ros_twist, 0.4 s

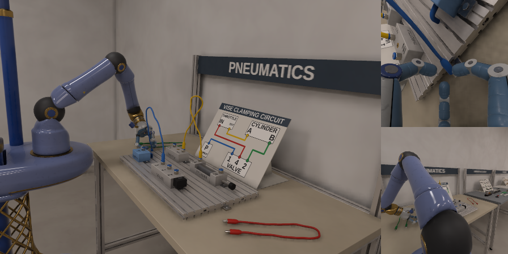R 502 -24 36, 7 -78 -62, -5 62 -78, 27, tips 0 -22 133, 19 11 133, -19 11 133. Base. Camera -78 -1221 461, 54 81 -23, 84 -55 6

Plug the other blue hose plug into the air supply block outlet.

twist: {linear: {x: 0.005, y: -0.040, z: -0.033}, angular: {x: 0.03, y: 0.00, z: 0.02}}
gripper: {position: 0.027}
thumb: {thumb_x: 0.000, thumb_y: 0.000, thumb_z: 0.000}
index: {index_x: 0.000, index_y: 0.000, index_z: 0.000}
middle: {middle_x: 0.000, middle_y: 0.000, middle_z: 0.000}
cmd_vel: {linear: {x: 0.000, y: 0.000}, angular: {z: 0.000}}
